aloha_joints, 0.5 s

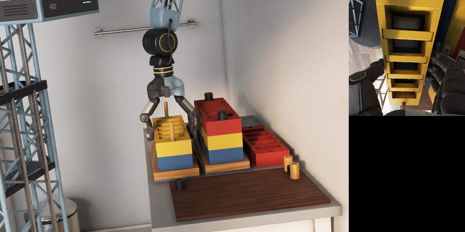R joints -22 66 -13 130 -37 -20 28, 456 58 103, 2 1 -100, 91 41 2, 99, tips 0 -64 176, 30 58 178, 0 58 178, -30 58 178. Torso joints 818. Base. Camera 1041 -1423 537, -35 91 -24, 94 33 -9
[-0.388, 1.146, -0.229, 2.273, -0.645, -0.355, 0.491, 0.65, 0.000, -0.064, 0.176, 0.030, 0.058, 0.178, 0.000, 0.058, 0.178, -0.030, 0.058, 0.178, 0.818, 0.000, 0.000, 0.000]

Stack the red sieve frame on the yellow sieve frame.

[-0.387, 1.146, -0.229, 2.272, -0.646, -0.353, 0.491, 0.74, 0.000, -0.069, 0.176, 0.030, 0.067, 0.178, 0.000, 0.067, 0.178, -0.030, 0.066, 0.178, 0.818, 0.000, 0.000, 0.000]
